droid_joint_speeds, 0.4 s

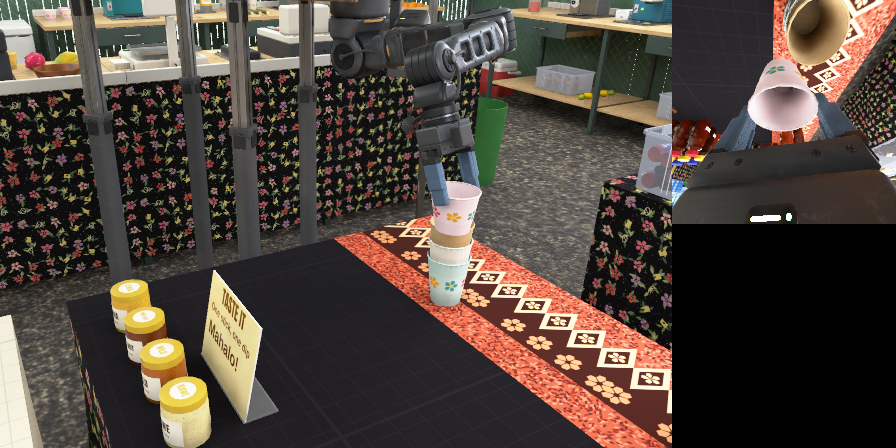R joints 25 103 95 86 97 82 98, 631 -592 260, 30 -18 -94, 50 87 -1, 82. Torso joints 256. Camera 697 -1639 658, -24 88 -41, 96 27 1

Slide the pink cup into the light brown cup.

[-0.34, 0.05, -0.10, 0.54, 0.00, 0.07, -0.29, 0.14, 0.006]
